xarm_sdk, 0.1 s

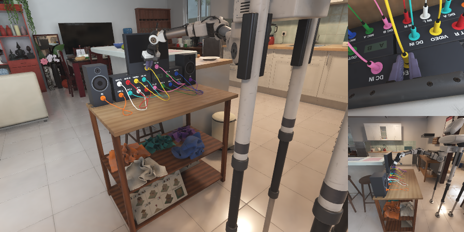R 981 49 1003, 55 1 -84, -1 100 0, 13. Base. Camera -242 671 1209, 77 -51 -39, -57 -82 -5
arm.set_servo_cartesian([980.7, 48.5, 1003.2, 179.9, 33.1, -179.6])
arm.set_gripper_position(97)
base.move(0.0, 0.0, 0.0)

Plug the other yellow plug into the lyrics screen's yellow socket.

arm.set_servo_cartesian([992.8, 48.7, 1004.0, 179.9, 34.4, -179.6])
arm.set_gripper_position(0)
base.move(-0.1, 0.0, 0.0)
